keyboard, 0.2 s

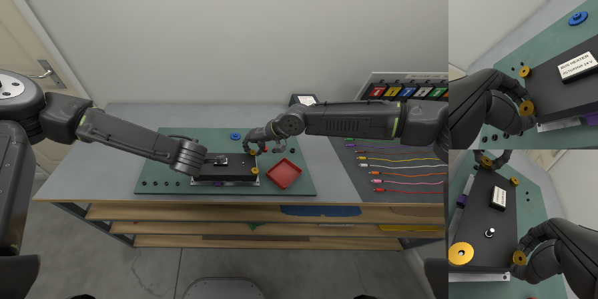R 104 469 398, 2 100 0, -86 2 50, 19, tips 13 24 104, 20 55 104, 6 55 105, -8 34 48, -18 34 43. L -96 470 324, 1 100 -1, 34 -1 -94, 18, tips 12 -23 104, 21 -54 106, 5 -55 105, -8 -34 48, -18 -35 44. Base. Head 0 49. Camera 562, 0 75 66, 100 0 0

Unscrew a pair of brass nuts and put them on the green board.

R> q19 x15 L> a1 w1 q17 x15 ring 0 -1 -1
